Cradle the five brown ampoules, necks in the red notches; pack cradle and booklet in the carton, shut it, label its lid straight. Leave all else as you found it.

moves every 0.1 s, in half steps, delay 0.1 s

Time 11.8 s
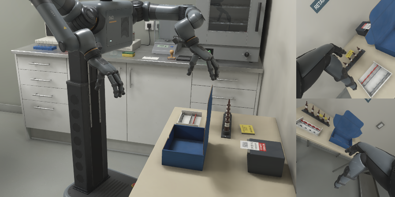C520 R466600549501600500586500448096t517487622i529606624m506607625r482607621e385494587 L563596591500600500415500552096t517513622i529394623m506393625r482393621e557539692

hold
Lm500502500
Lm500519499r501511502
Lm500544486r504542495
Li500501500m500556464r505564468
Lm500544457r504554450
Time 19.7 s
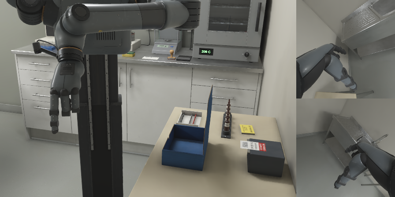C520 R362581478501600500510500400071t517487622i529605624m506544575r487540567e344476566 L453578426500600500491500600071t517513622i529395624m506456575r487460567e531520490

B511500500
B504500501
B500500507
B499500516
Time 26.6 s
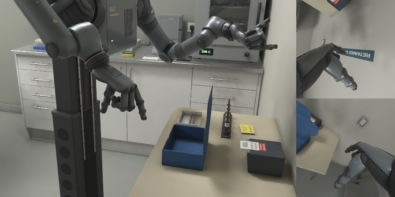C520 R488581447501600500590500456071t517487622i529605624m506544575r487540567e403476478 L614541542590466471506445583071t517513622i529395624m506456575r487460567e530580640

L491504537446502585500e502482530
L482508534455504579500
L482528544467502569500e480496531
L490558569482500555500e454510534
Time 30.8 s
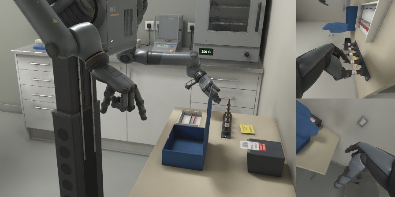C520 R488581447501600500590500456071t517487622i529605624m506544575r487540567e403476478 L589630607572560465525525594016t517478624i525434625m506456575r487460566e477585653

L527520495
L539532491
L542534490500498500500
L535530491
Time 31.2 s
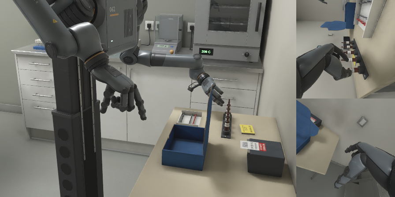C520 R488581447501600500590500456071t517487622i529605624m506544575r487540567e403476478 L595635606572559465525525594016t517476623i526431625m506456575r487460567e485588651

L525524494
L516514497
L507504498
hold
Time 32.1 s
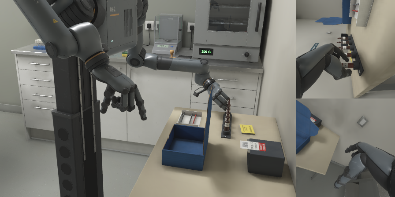C520 R488581447501600500590500456071t517487622i529605624m506544575r487540567e403476478 L600639604573559466524525594012t517474623i525433625m506456575r487460567e490589649

Lt500497500
Li500505500
Lt500497500i500505500
Lt500497500i500505500
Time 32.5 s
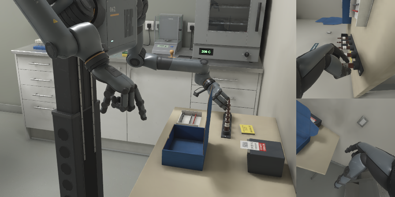C520 R488581447501600500590500456071t517487622i529605624m506544575r487540567e403476478 L600639604573559466524525594007t517471623i525438625m506456575r487460567e490589649

Lt500501500i500501500
Lt500497499i500504498m500500499r500500499
Lt500493498i499508497m500500497r500500497
Lt501490497i499510496
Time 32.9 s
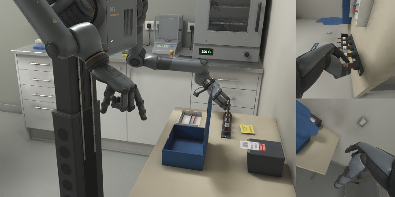C520 R488581447501600500590500456071t517487622i529605624m506544575r487540567e403476478 L600639604573559466524525594006t517471623i525440625m506456575r487460567e489589649

Lm500500497r500500497
Lt501490498m500500497r500500497
Lm500500497r500500497
Lm500500497r500500497
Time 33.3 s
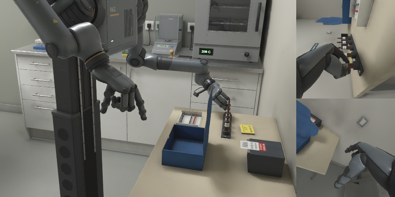C520 R488581447501600500590500456071t517487622i529605624m506544575r487540567e403476478 L600639604573559466524525594004t517469623i525441624m506456571r487460563e490589649

Li499509497m500500497r500500497
L500490500
L500472500t502491497m500500497r500499497
L496458501503500503500
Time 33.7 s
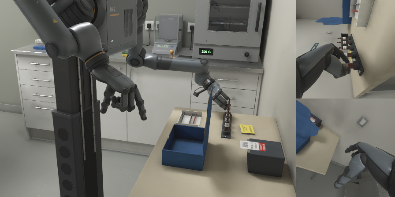C520 R488581447501600500590500456071t517487622i529605624m506544575r487540567e403476478 L600638604573559466524525594003t516469623i525441624m506456568r487460559e489589649

L487452500507496511500t502491498i499510497m500500497
L474458495513492522500
L460472492522488533500t503491498m500499498r500499499
L455484490528486542500
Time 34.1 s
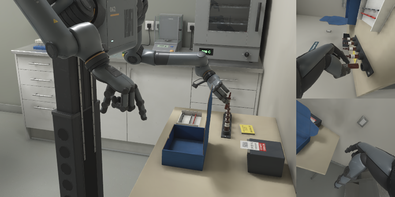C520 R488581447501600500590500456071t517487622i529605624m506544575r487540567e403476478 L597629604568568471519521596003t516468623i524442625m506456565r487459557e486585655

L453490489529484544500
L455492490528482546500
L454492492528482546500
L454496492529484544500
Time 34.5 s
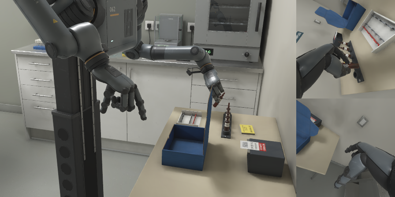C520 R488581447501600500590500456071t517487622i529605624m506544575r487540567e403476478 L584627603540592497502502600003t516469623i524442625m506455564r487458556e488581661

L454504492529484544500
L455514490528482546500
L455520490528482546500e545510480
L456526493529484544500
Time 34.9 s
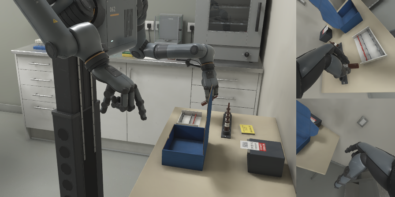C520 R488581447501600500590500456071t517487622i529605624m506544575r487540567e403476478 L574629602511598518493483598003t517469623i524442625m506455564r487458556e495581661

L454530492529484544500
L454532492529484544500
L456532493529484544500
L460528494526486541500
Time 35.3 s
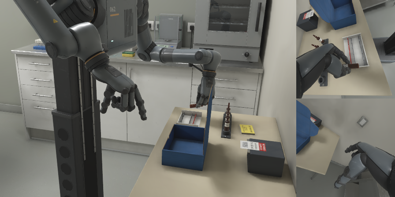C520 R488581447501600500590500456071t517487622i529605624m506544575r487540567e403476478 L563635601475589538492459591003t517469623i524442625m506455564r487458556e504583656

L469522493518490532500
L481514495510494519500e519500490
L492506499506496508500
hold
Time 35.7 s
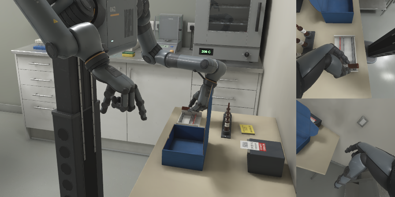C520 R488581447501600500590500456071t517487622i529605624m506544575r487540567e403476478 L556639600452574547497445583003t517469623i524442625m506455564r487458556e510584651

hold
hold
L503510499499504497500
L505520498499506497500
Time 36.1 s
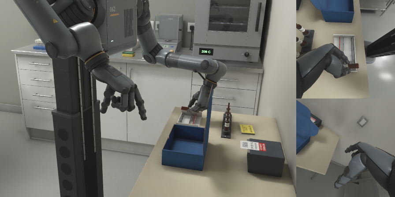C520 R488581447501600500590500456071t517487622i529605624m506544575r487540567e403476478 L556640600452573548497444583003t517469623i524442625m506455564r487458556e511584651

L503522497
L501518498501502498500
L500514500
L502512501t502492498i499507498r500499500
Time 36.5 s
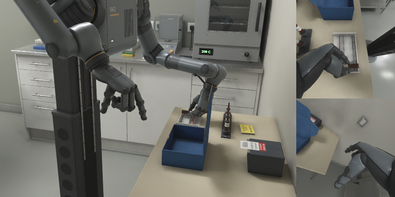C520 R488581447501600500590500456071t517487622i529605624m506544575r487540567e403476478 L556644599453574549498444583003t517469623i524442625m506455564r487458556e511585650

L500508500t501497499i500502499r500499500
Lt499500500i500499500r500501500
L500506500t499500500i500498500r500501500
Lt499501500i500497500
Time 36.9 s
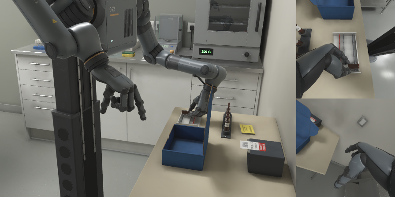C520 R487581447501600501590500456071t517487622i529605624m506544575r487540567e403476478 L556645599454574549498444583005t517471623i524442625m506455564r486458556e512585649

Lt499502500i500496500
Lt499503499i501495500
Lt498504500i500495501
hold
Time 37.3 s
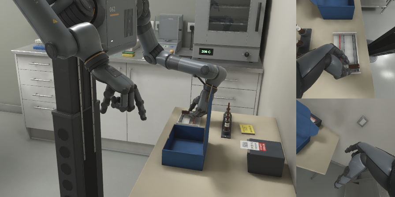C520 R488581447501600500590500456071t517487622i529605624m506544575r487540567e403476478 L556645599454574549498444583008t518472623i525440624m506455564r487458556e512585649

Lt498504500i501494501
Lt498505501i501493501
Lt497505501
Li501492501
Lt497506501i501491502
